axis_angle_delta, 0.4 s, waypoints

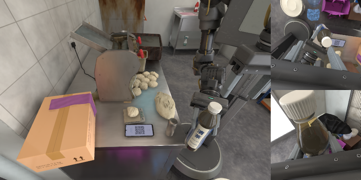R 475 -28 272, 86 31 -41, 34 -94 0, 54. L 435 -5 427, 1 -1 -100, 65 -76 1, 65. Camera 805 -42 650, -55 -51 -66, -69 73 1

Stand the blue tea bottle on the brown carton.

right position: 7.7 -9.5 0.9; rotation: 0.00 0.01 -1.00 14.6; gripper: 4.4
left position: 0.1 -0.1 0.9; rotation: 0.45 0.50 -0.74 0.2
